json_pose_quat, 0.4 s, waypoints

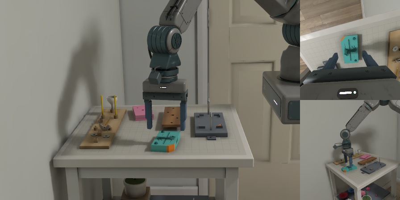R 498 356 875, 1 1 -100, 99 -15 1, 78. Base. Camera 439 1438 1242, 9 -96 -26, -100 -8 -4
{"arm": {"position": [0.498, 0.356, 0.875], "rotation": [0.000, -0.759, -0.651, -0.006], "gripper": 0.078}, "base": [0.000, 0.000, 0.000]}

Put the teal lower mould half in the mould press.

{"arm": {"position": [0.500, 0.357, 0.840], "rotation": [0.000, -0.756, -0.654, -0.006]}}
